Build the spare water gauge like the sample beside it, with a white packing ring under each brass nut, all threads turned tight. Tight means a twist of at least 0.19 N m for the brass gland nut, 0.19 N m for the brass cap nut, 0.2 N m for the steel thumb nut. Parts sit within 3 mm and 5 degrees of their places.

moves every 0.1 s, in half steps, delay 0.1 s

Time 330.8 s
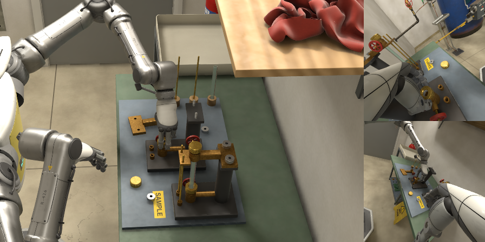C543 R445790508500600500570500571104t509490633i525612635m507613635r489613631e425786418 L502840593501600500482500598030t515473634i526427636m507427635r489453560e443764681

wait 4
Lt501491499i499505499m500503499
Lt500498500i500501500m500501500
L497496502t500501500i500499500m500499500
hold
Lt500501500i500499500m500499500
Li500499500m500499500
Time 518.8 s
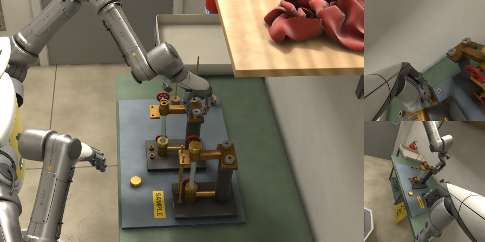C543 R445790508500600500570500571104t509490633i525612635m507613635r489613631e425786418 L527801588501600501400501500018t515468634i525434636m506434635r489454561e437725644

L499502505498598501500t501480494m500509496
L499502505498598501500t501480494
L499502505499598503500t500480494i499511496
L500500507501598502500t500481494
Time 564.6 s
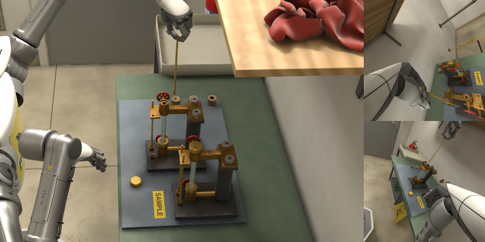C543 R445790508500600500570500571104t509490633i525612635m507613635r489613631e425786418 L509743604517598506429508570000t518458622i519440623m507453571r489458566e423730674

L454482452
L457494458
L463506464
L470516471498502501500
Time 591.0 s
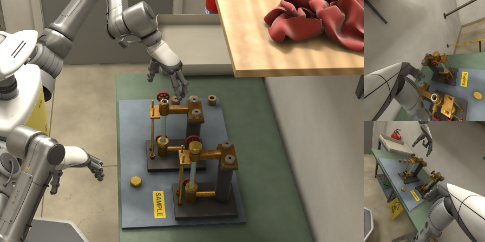C543 R443790503500600500585500552104t509490633i525612635m507613635r489613631e402786421 L501782594501600500418501557104t509510633i525388635m507388635r489456571e449737693

B496496510
L498498501 B489489527
B482482544
B478477555
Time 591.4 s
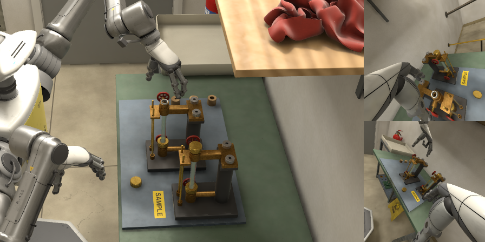C543 R444790504500600500583500555104t509490633i525612635m507613635r489613631e406786420 L499783597500600500416500554104t509511633i525388635m507387635r489456571e442737694

B477475557
B479477552
B484483541
B492491524
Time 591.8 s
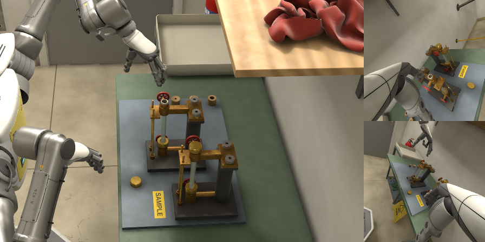C543 R443789507500600500573500568104t509490633i525612635m507613635r489613631e420786418 L482782607501600500408501539104t509511633i525388635m507387635r489456571e412737694

hold
hold
hold
hold
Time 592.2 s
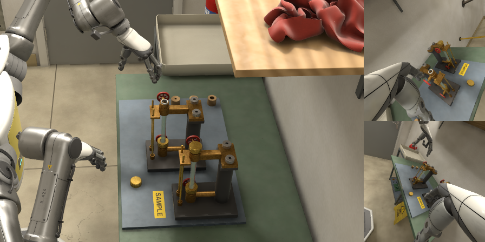C543 R445790509500600500570500571104t509490633i525612635m507613635r489613631e425786418 L480783611501600500406501535104t509511633i525388635m507387635r489456571e405737694

hold
hold
hold
hold
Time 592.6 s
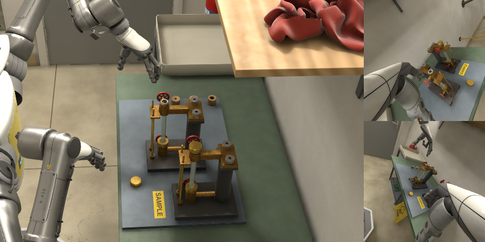C543 R444790508500600500570500571104t509490633i525612635m507613635r489613631e425786418 L479782610501600500407501536104t509511633i525388635m507387635r489456571e405737694

L497504488t501494501i500504501m500504500
L496510470500502500500t501491501i500508501m500507500
L498518444t502489501i500510500m500510500
L499526422500502500500t502489500i500510499m500510500
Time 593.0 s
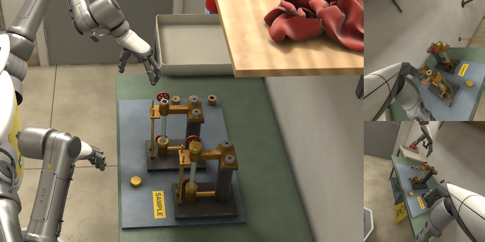C543 R444790509500600500570500571104t509490633i525612635m507613635r489613631e425786418 L479784606501600500407501536094t510503634i525395636m506392635r489456571e410735690

L500536408500504500500t502490500i500509499m500511500e564482443
L499546402500506500500t502490500i500509500m500511500e571486434
L498554404t502490500i500510500m500511500e574496432
L498564411497504499500t501491500i500506500m500511500e577510433
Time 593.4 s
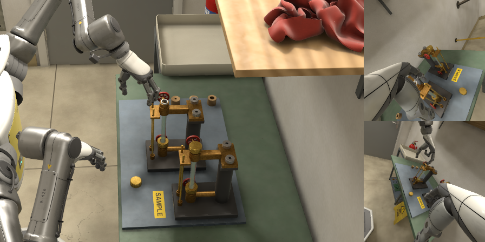C543 R445790508500600500570500571104t509490633i525612635m507613635r489613631e425786418 L480791588500600501408500539071t512492634i525405635m506404635r489456571e421732680

L499576422t500497500i500505500m500505500e575522438
L498588432497504499500t500498500i501504500m500504500e575534441
L499598445t500498499i500503500
L498602457499502498500t501486498i500507499m500508498r500500498
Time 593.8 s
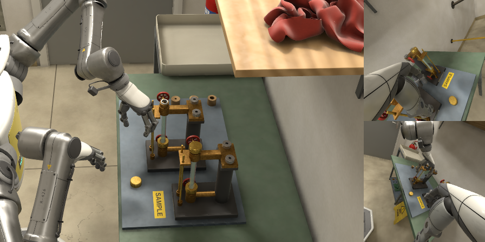C543 R445790508500600500570500571104t509490633i525612635m507613635r489613631e425786418 L480808570500600501409500541056t513485634i525413635m506414636r489456571e437736666

L498608473t500499500i500501500m500501500r500501500
L498610485
L499602494r500500501e548580487
L497588499e536570491
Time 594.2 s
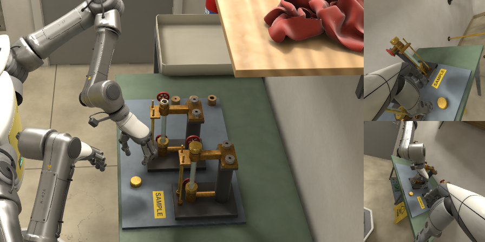C543 R445790508500600500570500571104t509490633i525612635m507613635r489613631e425786418 L481831562501600501409500542048t513481634i526416635m506417635r489457571e452751658

L497564502
L497540502
L499518503
hold
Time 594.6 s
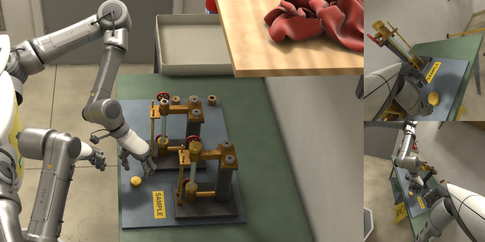C543 R445790508500600500570500571104t509490633i525612635m507613635r489613631e425786418 L481846562501600501409500542051t513483634i526415635m506416635r489456571e457763657

hold
L497498502
L497500502
L497512502
L497524502
